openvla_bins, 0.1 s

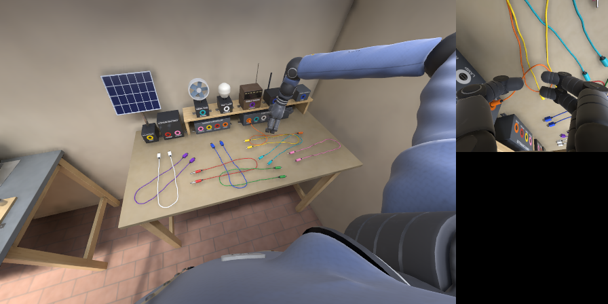R 254 -148 948, -17 65 74, -15 72 -67, 29, tips 0 -26 159, 15 25 160, -15 25 160. Base. Head -15 49. Camera 1562, 0 -65 -76

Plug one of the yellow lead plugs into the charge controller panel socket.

108 133 127 126 116 115 48 128 128 128 128 128 128 128 128 128 128 128 128 128 128
